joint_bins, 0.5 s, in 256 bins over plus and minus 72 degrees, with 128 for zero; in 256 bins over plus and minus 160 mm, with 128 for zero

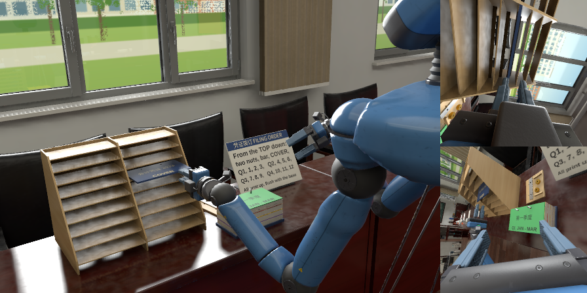R joints 4 32 121 50 -105 -150, 589 -87 1031, 49 70 -51, 25 -68 -69, 94. L joints 11 17 110 15 -39 78, 714 300 989, 100 2 -1, 1 0 100, 20. Torso joints 501. Base. Camera -483 953 1509, 79 -53 -30, -57 -82 -3

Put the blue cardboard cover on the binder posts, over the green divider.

128 128 128 128 128 128 255 134 137 118 138 128 120 54 128 128 128 128
